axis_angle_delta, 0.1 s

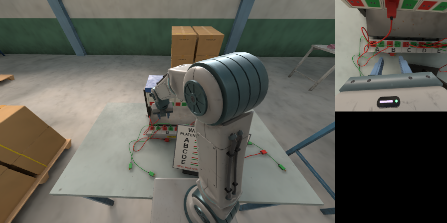R 479 180 252, 23 -4 -97, 9 -99 6, 43. Base. Camera 4 150 766, 71 1 -70, 1 -100 0

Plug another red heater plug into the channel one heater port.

position: -2.1 0.9 -6.0; rotation: 0.56 0.82 -0.05 10.4; gripper: 5.2
base: 0.0 0.0 0.0
